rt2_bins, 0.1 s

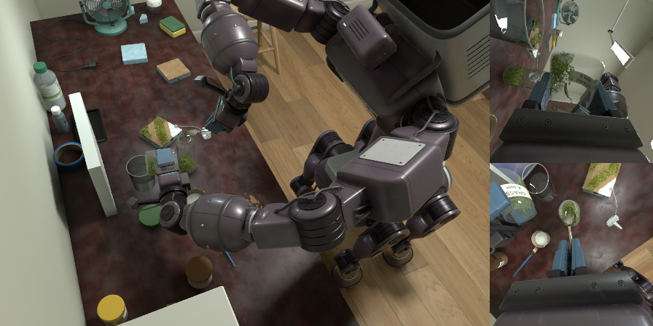R 665 -69 201, 45 -27 -85, -52 -85 0, 7. L 811 -33 150, -12 -99 0, 3 -1 100, 63. Camera 927 663 1015, -28 -56 -78, -92 39 5

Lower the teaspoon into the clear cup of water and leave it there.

0 131 126 131 136 139 128 255 128 128 128 128 128 128 101
